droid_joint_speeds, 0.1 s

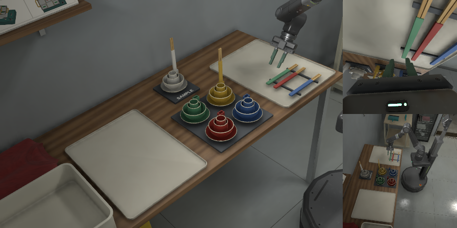R joints 15 46 86 40 56 43, 544 -58 90, 14 52 -85, -98 -6 -20, 31. Torso joints 470. Base. Camera -182 1431 1155, 54 -56 -63, -77 -63 -11

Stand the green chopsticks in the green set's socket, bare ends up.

[0.39, 0.25, -0.12, 0.25, 0.41, 0.10, 0.72, 0.000, 0.000, 0.000, 0.00]
